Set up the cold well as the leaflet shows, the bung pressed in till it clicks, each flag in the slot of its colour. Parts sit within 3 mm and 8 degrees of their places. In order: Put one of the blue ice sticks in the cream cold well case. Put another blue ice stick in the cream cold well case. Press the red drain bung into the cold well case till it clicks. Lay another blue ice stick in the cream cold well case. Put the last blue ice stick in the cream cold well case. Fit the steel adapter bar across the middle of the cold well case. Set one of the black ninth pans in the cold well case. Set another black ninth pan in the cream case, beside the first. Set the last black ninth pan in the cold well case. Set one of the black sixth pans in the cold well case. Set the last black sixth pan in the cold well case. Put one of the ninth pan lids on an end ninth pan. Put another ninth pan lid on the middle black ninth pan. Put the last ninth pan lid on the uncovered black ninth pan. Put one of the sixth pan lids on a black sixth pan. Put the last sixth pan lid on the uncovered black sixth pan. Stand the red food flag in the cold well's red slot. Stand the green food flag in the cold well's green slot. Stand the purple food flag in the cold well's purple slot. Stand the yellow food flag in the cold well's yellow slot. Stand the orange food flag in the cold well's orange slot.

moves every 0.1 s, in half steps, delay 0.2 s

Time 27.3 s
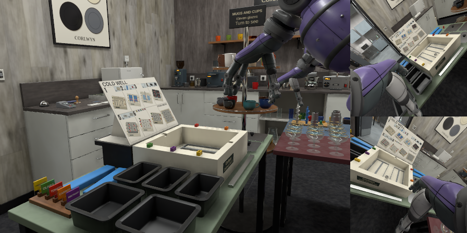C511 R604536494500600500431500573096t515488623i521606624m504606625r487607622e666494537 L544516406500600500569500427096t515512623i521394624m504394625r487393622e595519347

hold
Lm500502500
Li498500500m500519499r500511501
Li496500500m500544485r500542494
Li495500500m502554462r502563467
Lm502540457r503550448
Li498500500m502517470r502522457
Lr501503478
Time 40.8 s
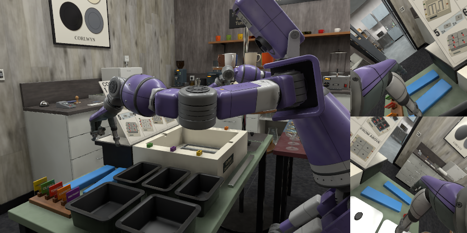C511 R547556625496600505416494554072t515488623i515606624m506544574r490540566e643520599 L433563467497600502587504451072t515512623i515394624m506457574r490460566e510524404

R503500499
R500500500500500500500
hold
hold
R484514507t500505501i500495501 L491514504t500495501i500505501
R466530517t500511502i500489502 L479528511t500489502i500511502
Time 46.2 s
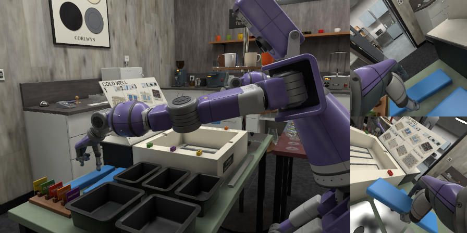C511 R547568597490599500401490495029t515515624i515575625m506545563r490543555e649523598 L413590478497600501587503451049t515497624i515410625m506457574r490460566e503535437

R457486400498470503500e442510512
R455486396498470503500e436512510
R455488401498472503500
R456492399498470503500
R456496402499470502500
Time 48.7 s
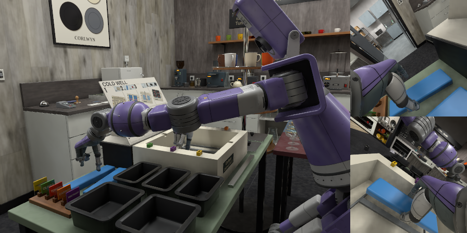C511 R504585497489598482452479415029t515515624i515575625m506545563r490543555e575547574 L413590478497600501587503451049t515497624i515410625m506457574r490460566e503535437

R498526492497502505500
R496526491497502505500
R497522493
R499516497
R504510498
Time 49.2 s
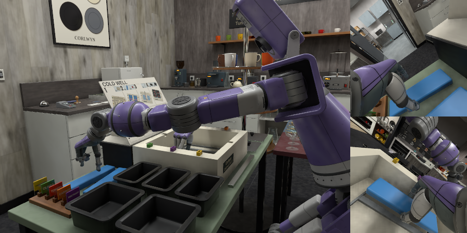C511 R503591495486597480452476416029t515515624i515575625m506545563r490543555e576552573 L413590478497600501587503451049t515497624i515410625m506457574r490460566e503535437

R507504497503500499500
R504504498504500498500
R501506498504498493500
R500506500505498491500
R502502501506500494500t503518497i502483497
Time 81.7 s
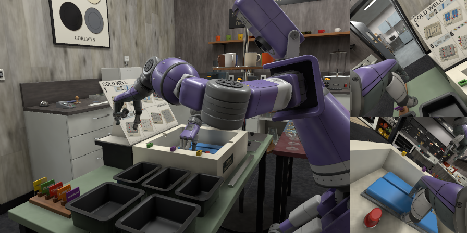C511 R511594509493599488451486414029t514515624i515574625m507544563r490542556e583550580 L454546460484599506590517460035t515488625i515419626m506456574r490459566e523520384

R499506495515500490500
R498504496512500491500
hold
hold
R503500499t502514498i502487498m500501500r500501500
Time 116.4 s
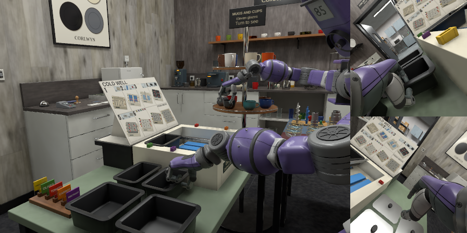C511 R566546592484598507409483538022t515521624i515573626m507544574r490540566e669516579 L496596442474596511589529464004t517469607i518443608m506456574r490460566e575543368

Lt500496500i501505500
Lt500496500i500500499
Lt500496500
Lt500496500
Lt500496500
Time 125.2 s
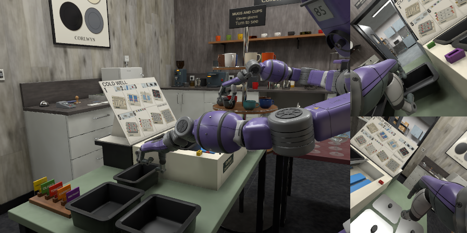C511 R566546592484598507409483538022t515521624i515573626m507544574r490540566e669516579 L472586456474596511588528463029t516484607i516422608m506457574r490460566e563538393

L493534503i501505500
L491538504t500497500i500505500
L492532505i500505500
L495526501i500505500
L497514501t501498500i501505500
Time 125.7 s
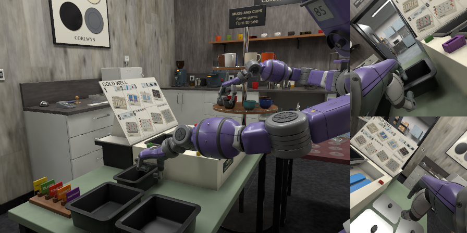C511 R566546592484598507409483538022t515521624i515573626m507544574r490540566e669516579 L470594456474596511588528463019t516477607i517430608m506457574r490460566e563542398

Lt501497500i501505500
Lt501496500i501505500
Lt500496500i500505500
Lt500496500i500505500
Lt500496500i500505500
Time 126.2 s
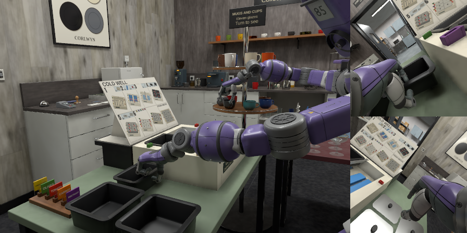C511 R566546592484598507409483538022t515521624i515573626m507544574r490540566e669516579 L470596457474596511588528463010t517473607i518438608m506457574r490460566e563542399

Lt500496500i500505500
Lt500496500i500505500
Lt500496500i500505500
Lt501496499i501505499
Lt500496499i500500499
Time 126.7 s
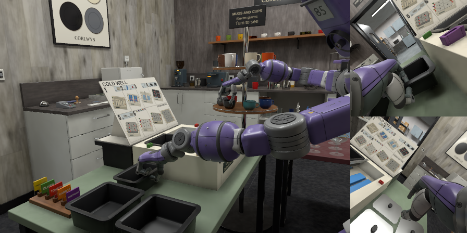C511 R566546592484598507409483538022t515521624i515573626m507544574r490540566e669516579 L470596457474596511588528463000t517466607i519445609m507457574r490460566e563542399

Lt500496499
Lt500497500
Lt500497500
Lt500496500
L500502500500498500500t500496500
Lt501496497i501505497
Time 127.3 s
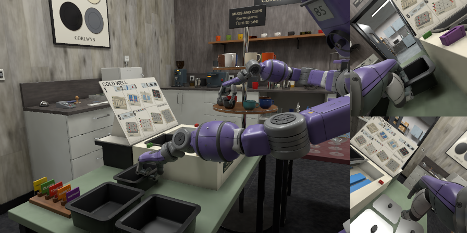C511 R566546592484598507409483538022t515521624i515573626m507544574r490540566e669516579 L470596457474596511588528463000t517461607i519445608m506456574r490460566e563542399

Lt502487491i503513492m500500497r500500498
L499500502t504480484i505519486r500500497
L499488502t504478483i505520485m500500497r500500497
L499470502t504477483m500500497r500500497e495480492
L498446499i505521484m500500497r500500497
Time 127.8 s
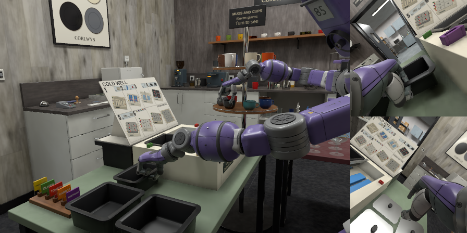C511 R566546592484598507409483538022t515521624i515573626m507544574r490540566e669516579 L470595457474596511589528464000t517460606i519446608m507456571r490460563e563542399

L501426498m500500497r500500497
L508410502m500500497r500499497
L515396506
L530396513t504477482m500500497r500499498e499456471
L545406518e499458471
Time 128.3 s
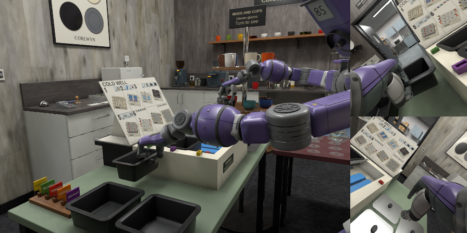C511 R566546592484598507409483538022t515521624i515573626m507544574r490540566e669516579 L471575457474596511589529464000t517460607i519446608m507456566r490459558e562533393

L565428527m500499497r500499498e504472470
L583458533e505484473
L596476539
L600490539
L601498542
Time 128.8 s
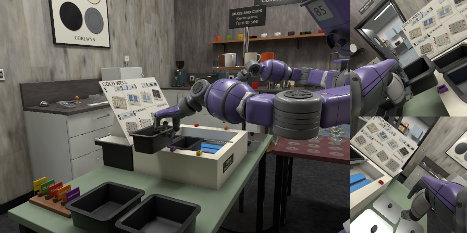C511 R566546592484598507409483538022t515521624i515573626m507544574r490540566e669516579 L492559466473596511589529464000t517460607i519446608m507455563r490458556e563527385

L603502543
L603502543
L603500543e495500516
L599502541498502499500
L599504541
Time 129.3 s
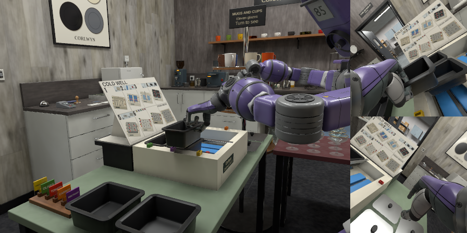C511 R566546592484598507409483538022t515521624i515573626m507544574r490540566e669516579 L519558477473596511589529464000t517460607i519446608m507455563r490458556e563529386

L583510536
L565516527
L543526518
L526530511e500512512
L511520504
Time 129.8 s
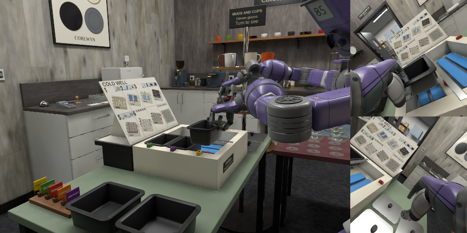C511 R566546592484598507409483538022t515521624i515573626m507544574r490540566e669516579 L536562484474596511588529463000t517460607i519446608m507455563r490458556e562532394

hold
hold
hold
L500522500500500496500
L503544499500500493500
L504556498498500492500
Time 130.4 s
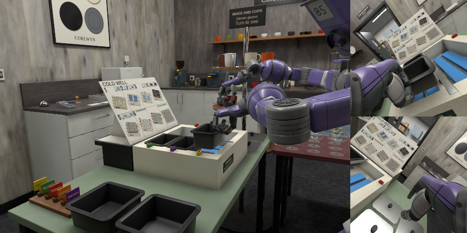C511 R566546592484598507409483538022t515521624i515573626m507544574r490540566e669516579 L538565484474596511588528463000t517460607i519446608m507455563r490458556e562533395

L503550499497500493500
L501538498498500496500
L500524500499500497500e500504500
L500512500499500497500
L500506500498500496500
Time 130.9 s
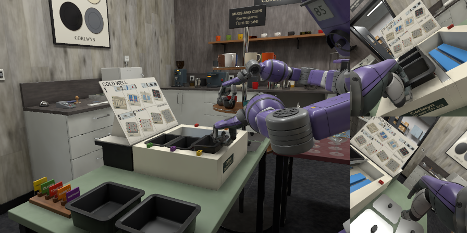C511 R566546592484598507409483538022t515521624i515573626m507544574r490540566e669516579 L538577484480598509590522462000t517460607i519446608m507455563r490458556e563539395

L499502502497500493500
L499500502497500493500
L499500502498500496500
hold
hold
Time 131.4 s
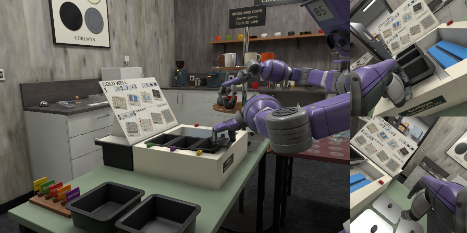C511 R566546592484598507409483538022t515521624i515573626m507544574r490540566e669516579 L538579484485599506591516462000t517460607i519446608m507455563r490458556e562538396

Lt503482487i503516488r500499500
Lt501493496i501506496r500499500
L500498500t500501500i500499500r500501500
Lt500502500r500501500
L501496498t500503500i500498500
L501496498t500503500i500498500
L501496498t500506500i499495499m500500502r500500502
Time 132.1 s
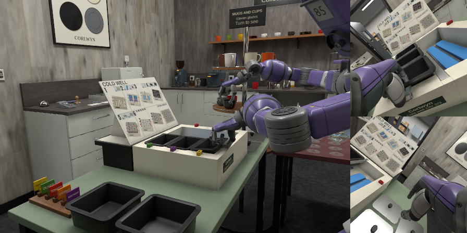C511 R566546592484598507409483538022t515521624i515573626m507544574r490540566e669516579 L538578484485599506591516462000t517463607i519444609m507455563r490458556e562538396

L500496500t500512501i498489499m500501506r500501505
L500496500t499517499i497483498m500502507r500502506
L500494500t499521498i498483499m500501507r500501506
L503478499t499512500i499490500m500500505r500501505
L505462496t499503500m499499504r500500503
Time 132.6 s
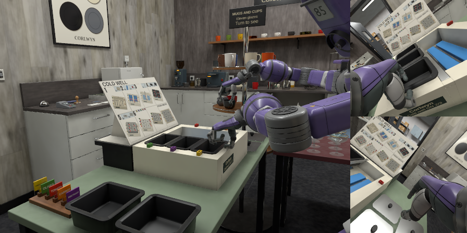C511 R566546592484598507409483538022t515521624i515573626m507544574r490540566e669516579 L539577484485599506591516462028t517484607i516424607m507457571r490460563e562537396

L501460482
L493466465m500500501r500500501
L481482442501500503500e511482439
L472494423501500505500e522488416
L465500407503500507500e534490399
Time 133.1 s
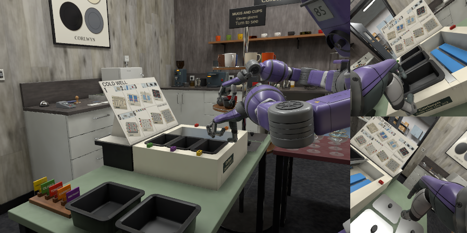C511 R566546592484598507409483538022t515521624i515573626m507544574r490540566e669516579 L537569477484598506591517462030t516484607i516422607m506456574r490460566e563533388

L462502400503500507500
L463506399503500507500
L463508399503500507500
L463512399503500507500
L463514401503500507500
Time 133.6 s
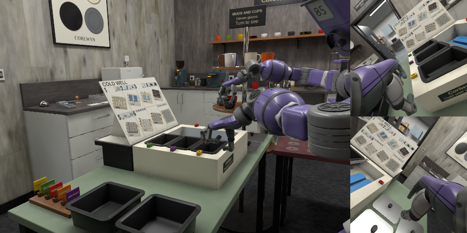C511 R566546592484598507409483538022t515521624i515573626m507544574r490540566e669516579 L526570448477597509589525462030t516484607i516422607m506456574r490460566e576531362

L463516399503500507500
L461518398503500507500e560474443
Re499496502 L461518398503500507500
L463516401503500507500
L465518402503498507500
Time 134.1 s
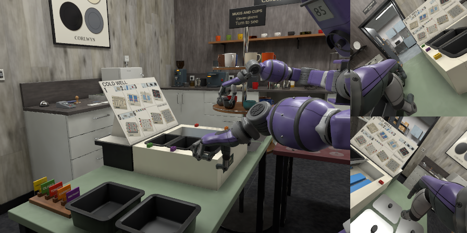C511 R566546592484598507409483538022t515521624i515573626m507544574r490540566e670516579 L517574423472595512588530463030t516484607i516422607m506456574r490460566e592526345

L462518400503498507500
L462518400503500507500
L463520401503500507500
L466526410503500507500
L469534419501500505500
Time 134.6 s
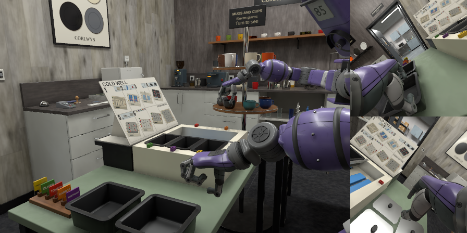C511 R566546592484598507409483538022t515521624i515573626m507544574r490540566e670516579 L506579394466593514586537464030t516484607i516422607m506456574r490460566e602523339

L478536443502500504500
L486530466501500503500
L493518484
hold
hold
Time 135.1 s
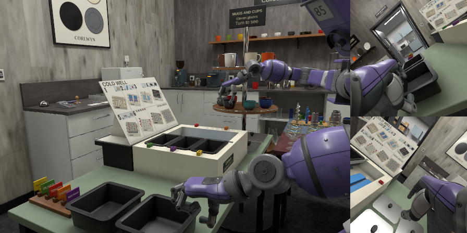C511 R566546592484598507409483538022t515521624i515573626m507544574r490540566e670516579 L502586384463592516584540464030t516484607i516422607m506456574r490460566e603524339

hold
L495514501t501495499i501505500
L491528504
L487536506i500505500
L486532503t500497500i500505500
L489526503500498500500i500505500
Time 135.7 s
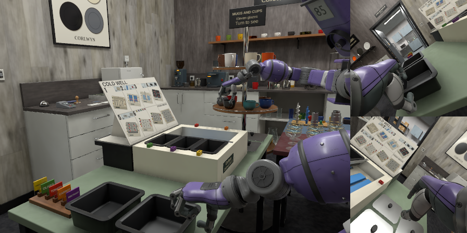C511 R566546592484598507409483538022t515521624i515573626m507544574r490540566e670516579 L501591384464592515585540464023t517479606i517427607m506456574r490460566e600526340

L495518501i500505500
L497510501t501498500i501505500
Lt501496500i501505500
Li501505500
Lt500496500i500505500
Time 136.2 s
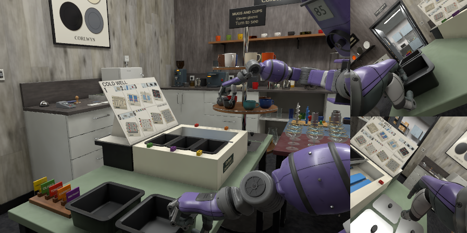C511 R566546592484598507409483538022t515521624i515573626m507544574r490540566e670516579 L499595385463592515585540465016t517476606i518434608m506457574r490460566e598529342

Lt500496500i500505500
Lt500496500i500505500
Lt500496500i500505500
Lt500496500i500505500
Lt500496500i500505500
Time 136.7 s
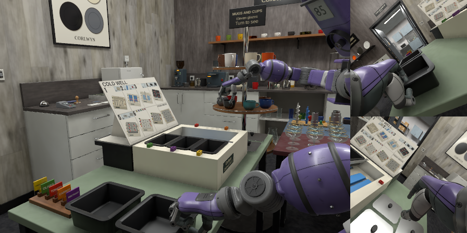C511 R566546592484598507409483538022t515521624i515573626m507544574r490540566e670516579 L499595385463592515585540465006t517470606i518442608m506457573r490460566e598529342

Lt500496500i500499500
Lt500496500i500499499
Lt500496500
Lt500497500
Lt500497500
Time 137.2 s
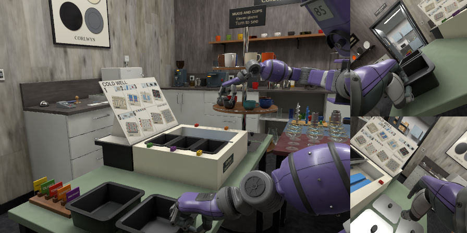C511 R566546592484598507409483538022t515521624i515573626m507544574r490540566e670516579 L499595384463592515585540465000t517463607i519443608m507456574r490460566e598529342

Lt500496500
Lt500496500
Lt500500499
Lt502492494i502509495m500500499r500500498
L497494501t503484488i504517489m500500497r500500497
L499480502t504478483i505520485m500500497r500500497
L501460510m500500497r500500497
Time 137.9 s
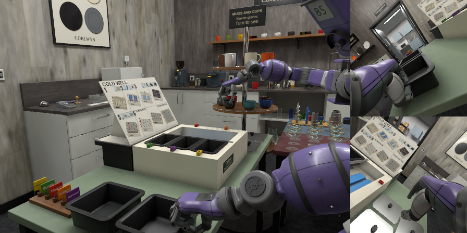C511 R566546592484598507409483538022t515521624i515573626m507544574r490540566e670516579 L499595384464592515585539465000t517460606i519445607m507456572r490460564e598529342

L505442524t504478484i505520485m500500497r500500497
L508430549m500500497r500500497
L511430572m500500497r500500497e496484500
L514436590
L516438598m500500497r500499497
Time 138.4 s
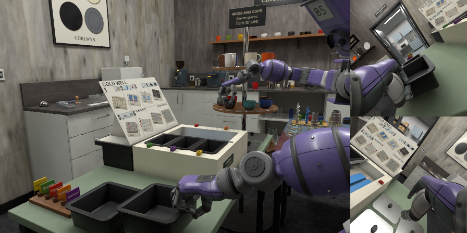C511 R566546592484598507409483538022t515521624i515573626m507544574r490540566e670516579 L501581394464592515585539465000t517459606i519445608m507456567r490460560e599525341

L518446599
L517450601502502501500i505521484m500500497
L516450603m500499498r500499499
L517452601
L518456606e446506547
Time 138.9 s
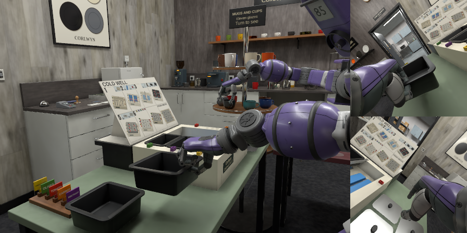C511 R566546592484598507409483538022t515521624i515573626m507544574r490540566e669516579 L505567421464592515585539465000t517459606i519445608m507456563r490459557e590526346

L518464606r500498499e442506558
L518474611e438508568
L519484612e440512576
L519492612501500503500e445512581
L518496613
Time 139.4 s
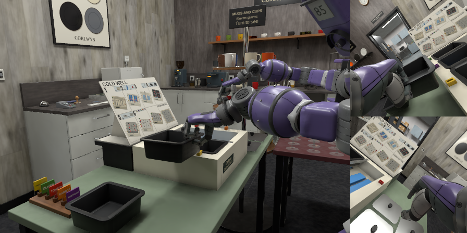C511 R566546592484598507409483538022t515521624i515573626m507544574r490540566e670516579 L509559450464592515585539465000t517459606i519445608m507455563r490456555e575528363

L518500613
L519498612
L521498613e467506602
L519500609e475500604
L520500615e482502608
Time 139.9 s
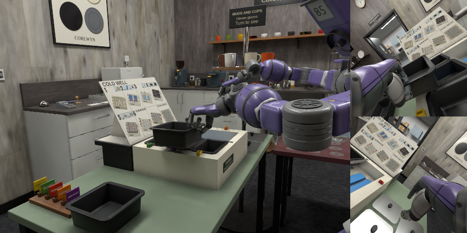C511 R566546592484598507409483538022t515521624i515573626m507544574r490540566e670516579 L513559477464592515585540465000t517459606i519445608m507455563r490456555e563532389

L519502612e491504609
L521502613e499502611
L519502609e508500607
L518502611e516500610
L518504611e524498608
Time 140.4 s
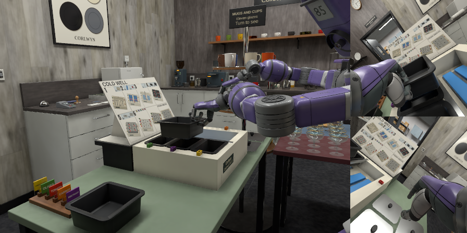C511 R566546592484598507409483538022t515521624i515573626m507544574r490540566e670516579 L518559508464592515585539465000t517459606i519445608m507455563r490456555e561532419

L520508607e532496606
L520508603e537484601
L515512584e537480583
L509516559e531490558
L504514533
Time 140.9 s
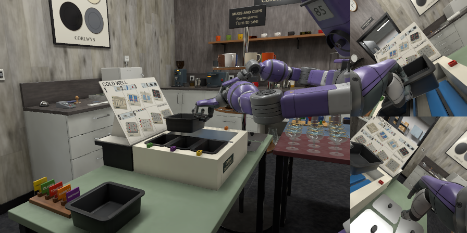C511 R566546592484598507409483538022t515521624i515573626m507544574r490540566e670516579 L523562536463592515585540465000t517459606i519445608m507455563r490456555e569529446

hold
hold
hold
hold
L500514500502500501500
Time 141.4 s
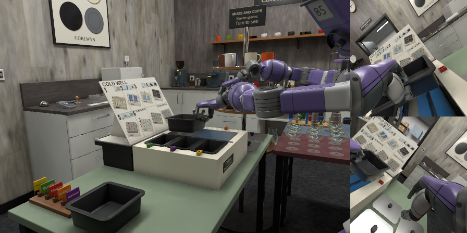C511 R566546592484598507409483538022t515521624i515573626m507544574r490540566e670516579 L524564543463592515585540465000t517459606i519445608m507455563r490456555e572529451

L500532500504500500500
L501548498504500500500
L499554497506498501500
L501552498t505478485i505521483
L501540498504500500500
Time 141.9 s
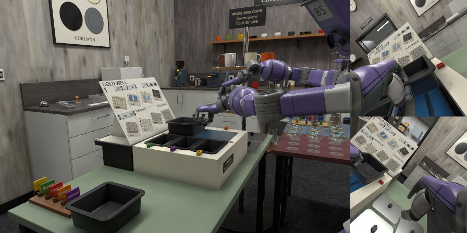C511 R566546592484598507409483538022t515521624i515573626m507544574r490540566e670516579 L524573542463591518585541466000t517459606i519445608m507455563r490456555e573535450

L502528501503500502500
L500522500
L502514501e501500503
L499508497
L500502500
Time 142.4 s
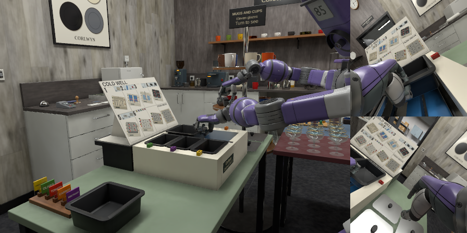C511 R566546592484598507409483538022t515521624i515573626m507544574r490540566e670516579 L524582542463591519585542468000t516459606i519445608m507455563r490456555e574539450

hold
L500500500500500500500
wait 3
L503500499
hold
L503500499
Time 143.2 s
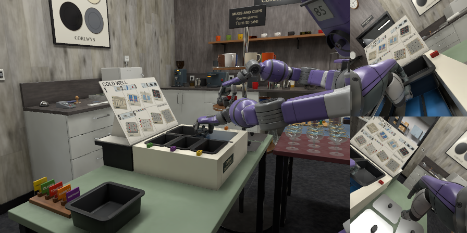C511 R566546592484598507409483538022t515521624i515573626m507544574r490540566e670516579 L524582542463591519585542467000t517459606i519445608m507455563r490456555e574539450

hold
Lt506479485i505521481
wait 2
L500502500500500500500t503489494i502512492
Lt499500500i500501500
Lt500501500i500499500
Lt500502500i499499500
Lt500503500i499498500
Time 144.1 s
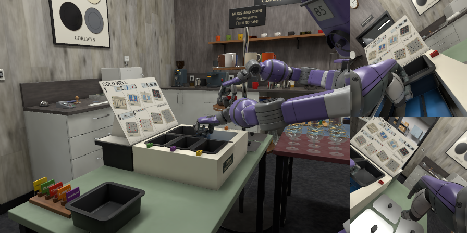C511 R566546592484598507409483538022t515521624i515573626m507544574r490540566e670516579 L524582542463591519585541468000t517459606i519444609m507455563r490456555e574539450

Lt500503500i500498500
L500498500t500508500i499492499m500501504r500502504
Lt500513501i498487499m500501506r500501505
Lt500517502i498485499m500500506r500501505
L500500500t499515501i498488500m500500506r500501505
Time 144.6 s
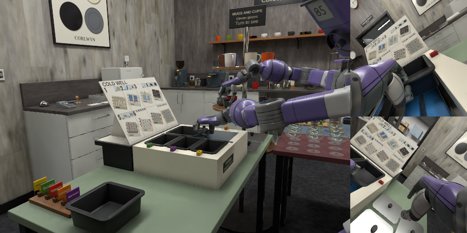C511 R566546592484598507409483538022t515521624i515573626m507544574r490540566e670516579 L524582542463591519585541467008t517469606i518435608m507456567r490458559e574539450

Li499493500m500500505r500501505
Lt499504499r500501504
Lm499500502
Lm499500502r500501501
Lm499500503
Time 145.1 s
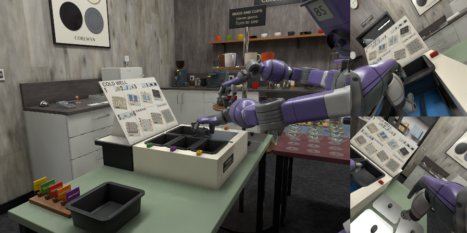C511 R566546592484598507409483538022t515521624i515573626m507544574r490540566e670516579 L525582542463591519585541467029t516483607i516423608m506456573r490459565e574539450

hold
L504490498
L510472494
L510458483m501500500
L502450466m501500499
L484452444
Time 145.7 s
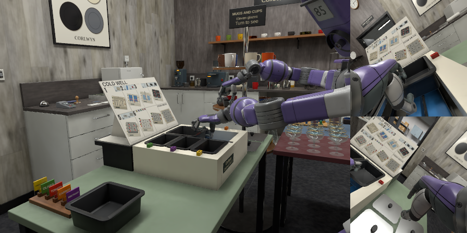C511 R566546592484598507409483538022t515521624i515573626m507544574r490540566e670516579 L526578541463591519585542468029t516483607i516423608m506456575r490460566e572537447

L466458424e459476424
L456470411498500499500e462478412
L450480400e467486403
L451490399e476496404
L451498399498500499500e483496404
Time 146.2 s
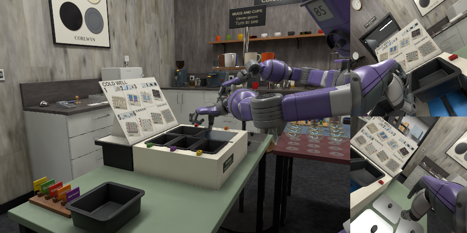C511 R566546592484598507409483538022t515521624i515573626m507544574r490540566e670516579 L519567523463591519585542467029t516483607i516423608m506456575r490460566e562532426

L449500398e490494403
L448500399e497494407
L449500398498500499500e502492410
L451502399e507492414
L449502398e512490414
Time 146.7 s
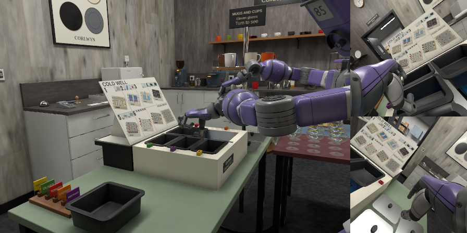C511 R566546592484598507409483538022t515521624i515573626m507544574r490540566e670516579 L506566495463591518585541467029t516483607i516423608m506456575r490460566e560531401

L449502398
L451504399497500501500
L451510399
L450518400e521494441
L450522400e523494446
